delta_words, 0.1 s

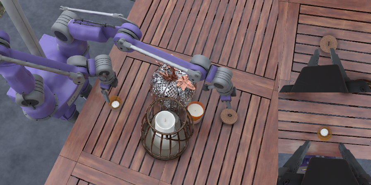R -192 1240 598, 0 100 0, -36 0 -93, 80. L 352 1274 546, 33 94 -4, -13 0 -99, 30. Camera 1410, -5 90 43, 100 5 0

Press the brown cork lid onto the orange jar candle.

R right 0 L right 13 down 30 near 17 tipnear 1 ccw 2 tipright 4
